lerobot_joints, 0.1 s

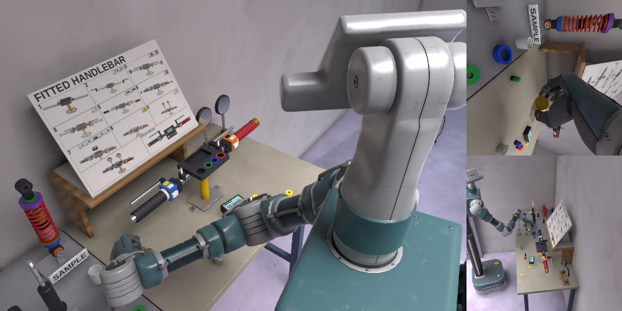R joints 41 16 -65 88 -14 -110 34, 546 -117 129, -10 -75 -66, 99 -10 -4, 27, tips 16 25 124, 23 68 125, 6 66 125, -10 43 56, -22 42 51. Torso joints 769. Base. Camera 45 302 924, 38 -69 -62, -89 -46 -3
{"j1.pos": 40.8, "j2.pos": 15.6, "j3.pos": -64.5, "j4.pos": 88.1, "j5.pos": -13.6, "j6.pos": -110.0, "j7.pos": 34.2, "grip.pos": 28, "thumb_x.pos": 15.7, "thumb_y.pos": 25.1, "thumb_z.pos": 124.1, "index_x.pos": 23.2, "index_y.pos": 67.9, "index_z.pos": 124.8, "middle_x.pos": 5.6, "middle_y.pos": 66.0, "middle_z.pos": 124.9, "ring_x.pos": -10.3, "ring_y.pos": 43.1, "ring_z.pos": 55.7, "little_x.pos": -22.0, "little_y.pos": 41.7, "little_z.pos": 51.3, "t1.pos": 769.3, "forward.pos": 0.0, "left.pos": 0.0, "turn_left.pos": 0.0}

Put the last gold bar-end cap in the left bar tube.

{"j1.pos": 47.9, "j2.pos": 7.7, "j3.pos": -68.6, "j4.pos": 67.9, "j5.pos": -17.7, "j6.pos": -107.9, "j7.pos": 30.3, "grip.pos": 13, "thumb_x.pos": 16.5, "thumb_y.pos": 38.5, "thumb_z.pos": 121.2, "index_x.pos": 22.7, "index_y.pos": 62.3, "index_z.pos": 124.1, "middle_x.pos": 6.3, "middle_y.pos": 59.8, "middle_z.pos": 123.3, "ring_x.pos": -10.5, "ring_y.pos": 43.3, "ring_z.pos": 55.3, "little_x.pos": -21.4, "little_y.pos": 40.9, "little_z.pos": 51.7, "t1.pos": 769.3, "forward.pos": 0.1, "left.pos": -0.2, "turn_left.pos": 0.0}
